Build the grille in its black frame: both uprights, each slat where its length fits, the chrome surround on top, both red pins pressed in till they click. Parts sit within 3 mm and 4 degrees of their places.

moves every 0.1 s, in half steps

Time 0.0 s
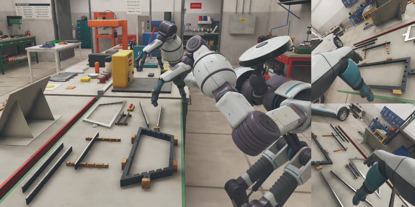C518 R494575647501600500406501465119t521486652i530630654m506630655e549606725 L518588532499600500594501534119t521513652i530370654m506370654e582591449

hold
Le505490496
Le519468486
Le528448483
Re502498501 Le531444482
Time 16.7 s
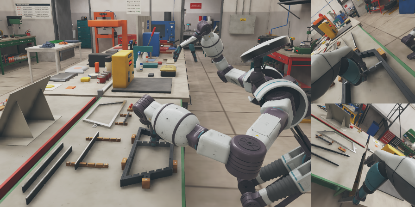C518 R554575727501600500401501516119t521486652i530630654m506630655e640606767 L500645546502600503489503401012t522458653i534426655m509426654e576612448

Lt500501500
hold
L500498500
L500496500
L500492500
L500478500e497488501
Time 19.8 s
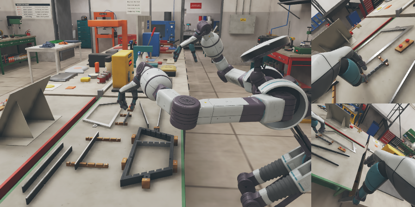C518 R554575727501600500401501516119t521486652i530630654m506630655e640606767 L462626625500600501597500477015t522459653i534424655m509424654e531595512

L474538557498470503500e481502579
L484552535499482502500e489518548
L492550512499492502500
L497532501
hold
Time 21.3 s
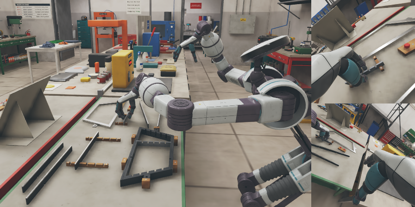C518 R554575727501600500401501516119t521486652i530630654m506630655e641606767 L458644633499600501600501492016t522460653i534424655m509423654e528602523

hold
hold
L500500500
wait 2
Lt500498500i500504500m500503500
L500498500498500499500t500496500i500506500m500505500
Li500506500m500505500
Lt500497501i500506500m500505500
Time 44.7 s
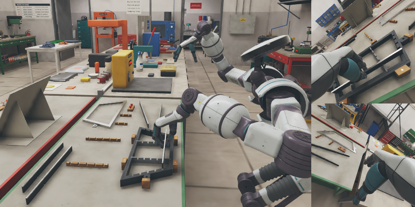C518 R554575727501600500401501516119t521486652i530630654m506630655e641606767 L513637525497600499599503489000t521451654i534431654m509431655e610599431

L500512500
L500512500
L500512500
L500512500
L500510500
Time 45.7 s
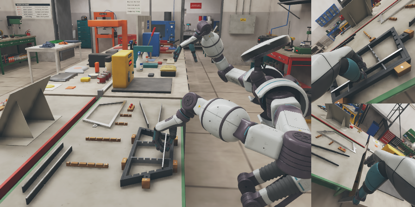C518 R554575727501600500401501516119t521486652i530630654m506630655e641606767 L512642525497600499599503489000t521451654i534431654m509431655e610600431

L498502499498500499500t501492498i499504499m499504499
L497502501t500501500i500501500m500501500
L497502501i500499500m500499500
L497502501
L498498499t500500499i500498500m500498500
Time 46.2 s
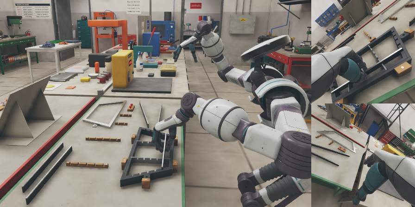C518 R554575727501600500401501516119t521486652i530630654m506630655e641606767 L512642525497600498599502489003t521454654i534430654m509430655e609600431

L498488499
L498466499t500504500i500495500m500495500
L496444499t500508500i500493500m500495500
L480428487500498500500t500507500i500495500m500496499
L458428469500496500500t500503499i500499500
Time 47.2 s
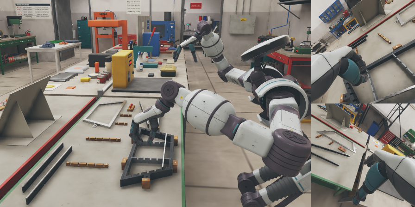C518 R554575727501600500401501516119t521486652i530630654m506630655e641606767 L488626507499600499600501497015t521460653i534424654m509424654e602600434

L408502429499492502500e469500513
L407500430499492502500e467498514
L406502428499490502500e458504520
L406502428499490502500e457506522
L406504428499492502500e452506525
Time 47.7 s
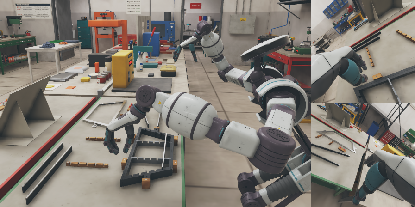C518 R554575727501600500401501516119t521486652i530630654m506630655e641606767 L465626489500600500600500504015t521460653i534424654m509424654e592600438

L407502430501492503500e451504527
L407502430499492502500e444502533
L408502429499490502500
L405502429499490502500
L406504428499490502500
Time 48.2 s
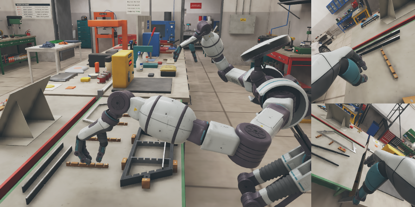C518 R554575727501600500401501516119t521486652i530630654m506630655e641605767 L441626472501600501599499511015t521460653i534424654m509424654e577601447

L405502429498492503500
L405500429498492503500
L409502432496492502500e422480573
L420512439497492501500
L436518452496494502500
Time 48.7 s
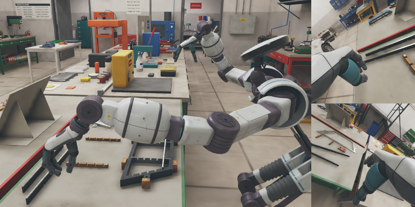C518 R554575727501600500401501516119t521486652i530630654m506630655e641606767 L419627455501600502598498517015t521460653i534424654m509424654e557597465

L464524471
L484520487
L498512496
L500504500499498502500
hold
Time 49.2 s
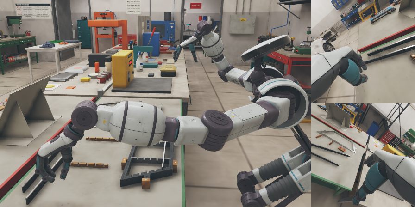C518 R554575727501600500401501516119t521486652i530630654m506630655e641606767 L416630452500600501598500519015t521460653i534424654m509424654e553598470

hold
hold
B500502497
B498508489
B497516476
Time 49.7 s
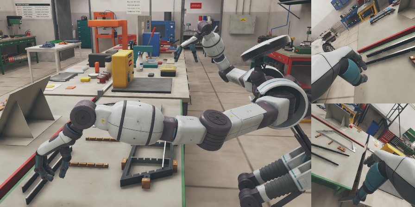C518 R557576728501600500402501518119t521486652i530630654m506630655e643606766 L414630456500600501599500517015t521460653i534424654m509424654e552598470

B495524464
B494529455
B494533450
B494534449
B494532452
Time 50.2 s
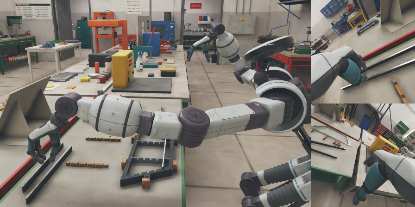C518 R580575730500600500406500534119t521486652i530630654m506630655e670606755 L395630485500600501600500501015t521460653i534424654m509424654e534598476

B495527459
B496520469
B497512481
hold
hold
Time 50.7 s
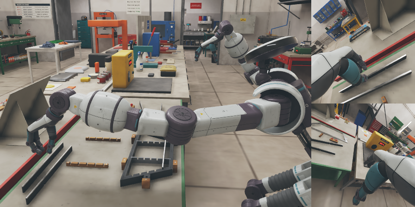C518 R591575729500600500409500541119t521486652i530630654m506630655e686606746 L387631500500600500600500493015t521460653i534424654m509424654e523598482

hold
hold
hold
hold
hold
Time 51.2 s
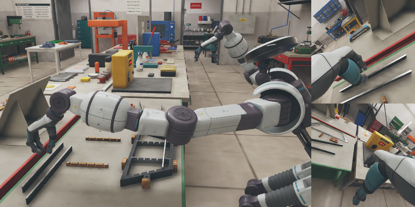C518 R591575730501600500409501541119t521486652i530630654m506630655e685606746 L387630500500600501600500493015t521460653i534424654m509424654e524598482

hold
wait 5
L498514503
L497530505
L494548506
L494552506
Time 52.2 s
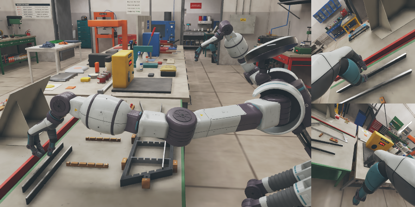C518 R591575729501600500409501541119t521486652i530630654m506630655e685606746 L387635500500600501600500493015t521460653i534424654m509424654e524600482

L495548504501500503500
L499536502
L501522498
L502510501
L500504500
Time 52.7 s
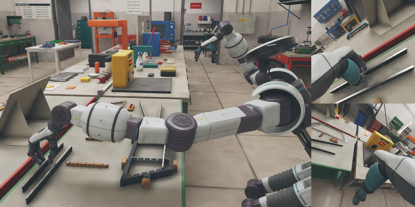C518 R591575729501600500409501541119t521486652i530630654m506630655e685606746 L386644501499600501600501493015t521460653i534424654m509424654e524604481

hold
hold
hold
Lt500496500i500503500m500503500
L499500502t500495500i500504500m500505500
Lt500495500i500505500
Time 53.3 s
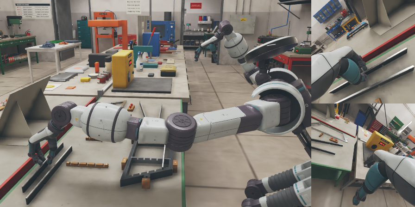C518 R591575729501600500409501541119t521486652i530630654m506630655e685606746 L386644501499600501600501493008t521456653i534427654m509428654e524604481

Lt500495500i500505500m500505500
Lt500495500i500505500m500505500
Lt500495500i500505500m500505500
Lt500498500i499501500m499501500
Lt501493497i499502498m499503498
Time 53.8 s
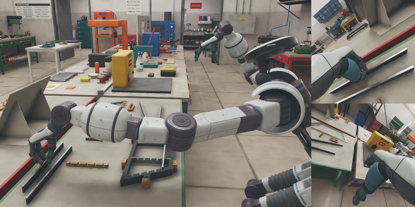C518 R591575729501600500409501541119t521486652i530630654m506630655e685606746 L386644501499600501600501493002t521454654i534431655m509431655e524604481

L500500500t501488495i498504498m499505497
L500492500t502485494i499507497m499507496
L500476500
L502456501t501487496
L508428503
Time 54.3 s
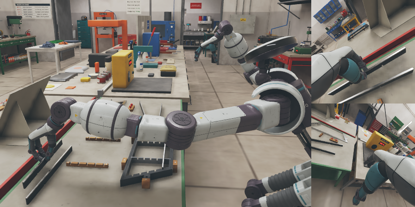C518 R591575729501600500409501541119t521486652i530630654m506630655e685606746 L386638501499600501600501493000t521452653i534431654m508432654e524603482

L520408506e507460483
L553420511
L584446515498502499500
L605476520
L611490521
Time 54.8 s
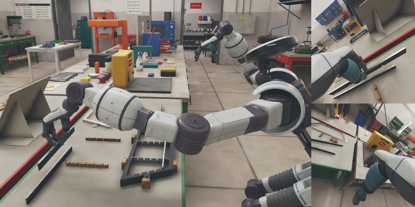C518 R591575729501600500409501541119t521486652i530630654m506630655e685606746 L404624505498600499600502493000t521452653i534431654m508432654e532599466

L616500525502500497500e566508409
L616500527e563500420
L616500527e562498429
L616498525e560498436
L616498525e558496442
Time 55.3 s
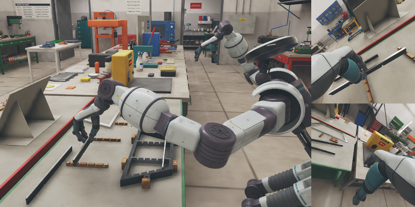C518 R591575729501600500409501541119t521486652i530630654m506630655e685606746 L433624511498600500600502493000t521452653i534431654m508432654e549600445

L616500525e557494447
L618500526
L618498526
L618498526
L615500526
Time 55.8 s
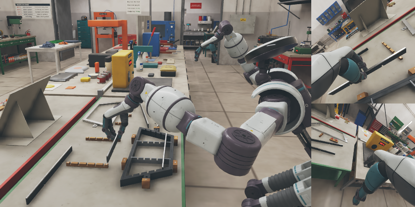C518 R591575729501600500409501541119t521486652i530630654m506630655e685606746 L462624518498600500600502493000t521452653i534431654m508432654e563598433

L616500525
L616498525
L616498525
L615500526501502498500
L612504527
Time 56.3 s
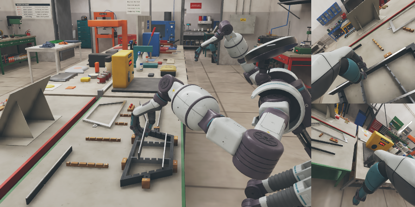C518 R591575729501600500409501541119t521486652i530630654m506630655e685606746 L492624524498600500600502492000t521452653i534431654m508432654e576597425

L604510524
L574524516
L539536510
L512532503501500496500
L503518502
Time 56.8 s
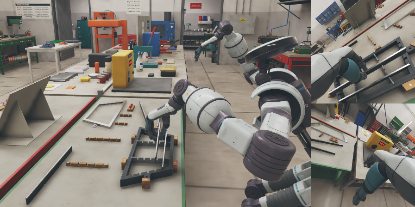C518 R591575729501600500409501541119t521486652i530630654m506630655e685606746 L505630527499600500600501492000t521452653i534431654m508432654e583595422

L500506500
hold
hold
hold
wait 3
L504512498501502503500
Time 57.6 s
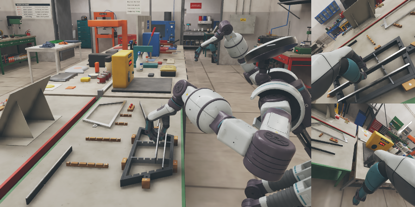C518 R591575729501600500409501541119t521486652i530630654m506630655e685606746 L505630527500600501600500492000t521452653i534431654m508432654e583595422

L505524496501504506500
L505530496
L502524497502502504500
L501516498t500487496i498507498
L500508500
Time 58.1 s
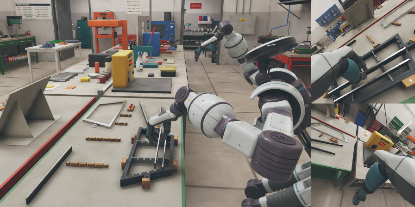C518 R591575729501600500409501541119t521486652i530630654m506630655e685606746 L505636526497600502599504490000t521452653i534432654m508432654e587595420

hold
hold
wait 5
L501500498500498500500
L501500498502496501500
hold
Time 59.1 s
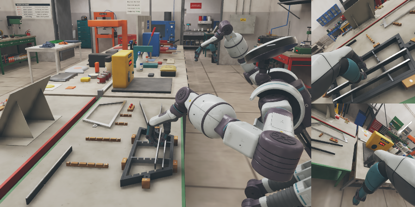C518 R591575729501600500409501541119t521486652i530630654m506630655e685606746 L506636526496600502600504491000t521452653i533432655m508432654e587595420

hold
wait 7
L500502500501500498500
L501506503
L499510502
L499512502
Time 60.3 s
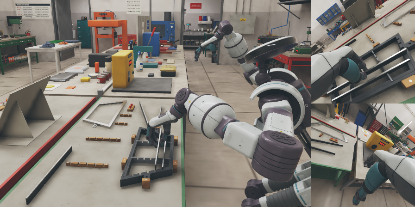C518 R591575729501600500409501541119t521486652i530630654m506630655e685606746 L505638527497600503600503491000t521452653i533432655m508432654e587595420

L500512500
L502512501
L501510498
L501510498
L500512500
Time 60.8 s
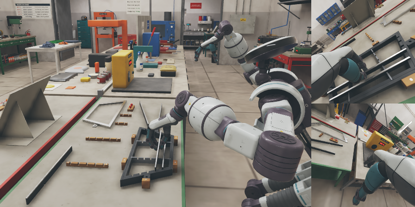C518 R591575729501600500409501541119t521486652i530630654m506630655e685606746 L506641526497600503600503491000t521452653i533432655m508432654e588594419

L500512500t500487495e499510497
L500510500e501510498
Le501504498
Lm500505498
L500500500
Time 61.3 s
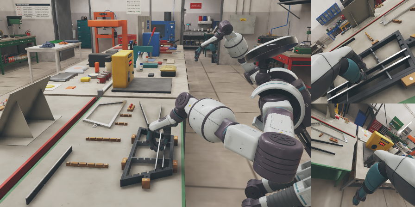C518 R591575729501600500409501541119t521486652i530630654m506630655e685605746 L506642526497600503600504491000t521452653i533432654m509432654e588596419

hold
hold
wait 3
Lt500491497i499505498m500504498
L497500501t500498500i500501500m500501500
Lt500501500i500499500m500499500
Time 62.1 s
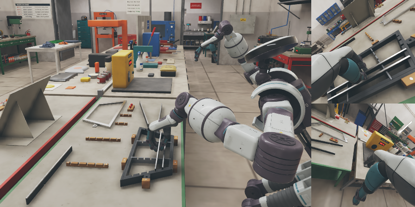C518 R591575729501600500409501541119t521486652i530630654m506630655e685605746 L505642526497600503600504492001t521453653i533432655m509432654e588596419

L497498501
L497496501i500499500m500499500
L497488501t500501500i500499500m500499500
L500466500t500503500i500496500m500496500
L497444498t500506500i500494500m500495500
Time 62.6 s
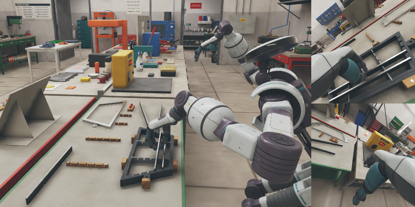C518 R591575729501600500409501541119t521486652i530630654m506630655e685605746 L505639527497600503600503491006t520455653i534429655m509429654e587596420

L474430492t501505500m500495500
L447434482t501503500
L416456470
L397484463
L390502460499500497500
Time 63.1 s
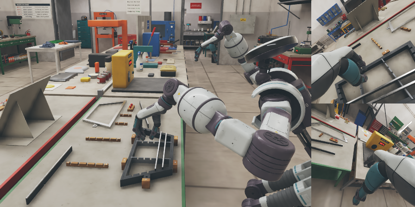C518 R591575730501600500409501541119t521486652i530630654m506630655e685605746 L490626521497600503600503491015t521460653i534424655m509424654e581596422

L390504460
L390502460
L391502458499500502500
L390502460
L390502460499500502500
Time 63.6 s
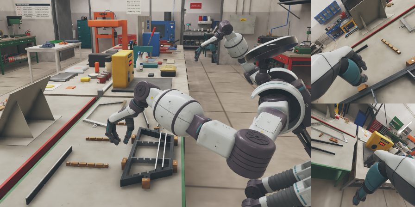C518 R591575729501600500409501541119t521486652i530630654m506630655e685605746 L462626511499600503600501491015t521460653i534424655m509424654e570598428

L390504460
L390504460497500501500e447506536
L390502460e446504541
L390500460e443502546
L390502460e443502549
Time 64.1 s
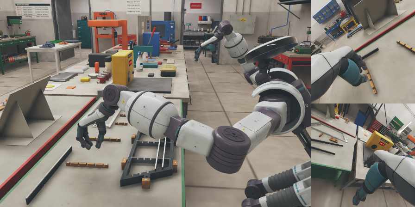C518 R591575729501600500409501541119t521486652i530630654m506630655e685605746 L435626501501600502600500490015t521460653i534424655m509424654e556599439

L390504460
L390504460
L390506460497500501500
L395516463
L407532466
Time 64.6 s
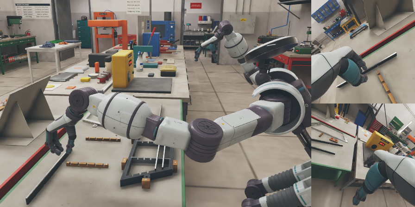C518 R591575729501600500409501541119t521486652i530630654m506630655e685606746 L407627491502600502599498490015t521460653i534424655m509424654e539600456

L438548478
L468552486
L490540493
L497520498
L500506500
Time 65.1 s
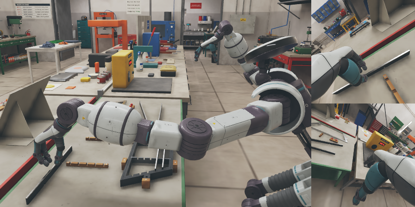C518 R591575729501600500409501541119t521486652i530630654m506630655e685606746 L399637487501600502600499490015t521460653i534424655m509424654e534603463

hold
hold
hold
hold
L498514503499500502500e502498497
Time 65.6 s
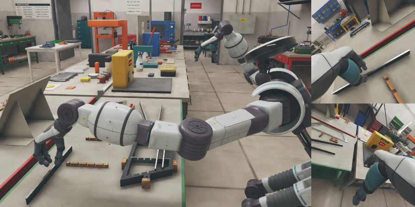C518 R591575729501600500409501541119t521486652i530630654m506630655e685606746 L399637488500600501600500490015t521460653i534424655m509424654e535603462

L496526507498498503500
L496534507
L498530503
L500520500
L501510498
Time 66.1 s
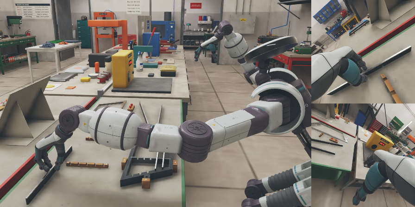C518 R591575729501600500409501541119t521486652i530630654m506630655e685606746 L398644489499600500600501491015t521460653i534424655m509424654e535604462

hold
hold
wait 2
Lt500496500i500504500m500503500
L500500500500502500500t500495500i500505500m500505500
Lt500495500i500506500m500505500
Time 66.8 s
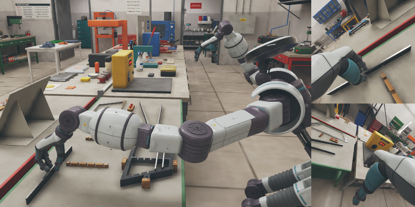C518 R591575729501600500409501541119t521486652i530630654m506630655e685605746 L398644488499600500600501491008t521456653i534428655m509428655e535605462

Lt500495500i500506500m500505500
Lt500496500i500506500m500505500
Lt500496500i500502500m500505500
Lt500498499i499503499m500501499
L500500500t501492497i499505498m500502498
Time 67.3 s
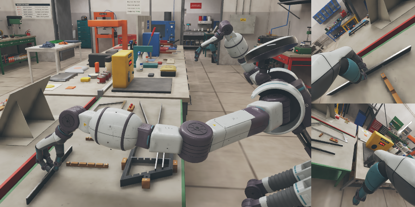C518 R591575729501600500409501541119t521486652i530630654m506630655e685605746 L398644489499600500600501490002t521454654i534432655m509431655e535605462

L500498500t501487495i499507497m499505497
L500492500t502485495i499507497m499506497
L500476500m499507497
L502458501i498507498
L507430504
